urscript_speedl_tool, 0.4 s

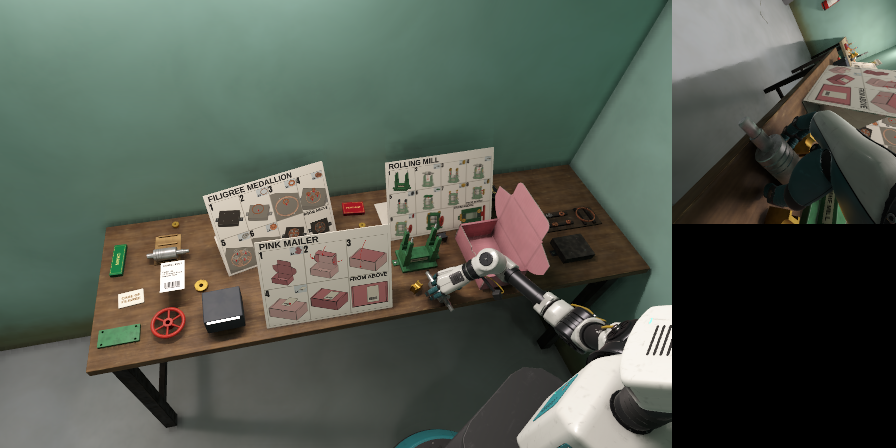R 398 1299 772, -16 94 29, -90 -2 -43, 56, tips 15 11 124, 23 83 125, 7 83 125, -10 40 66, -21 39 59. Base. Camera 1319, 3 77 63, 100 -3 0

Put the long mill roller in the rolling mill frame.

speedl(in_tool([-0.006, 0.003, 0.004, 0.06, 0.33, 0.05]), a=5)
rq_move(104)
set_thumb([0.000, 0.000, 0.000])
set_index([0.000, 0.000, 0.000])
set_middle([0.000, 0.000, 0.000])
set_ring([0.000, 0.000, 0.000])
set_little([0.000, 0.000, 0.000])
set_base([0.000, 0.000, 0.000])
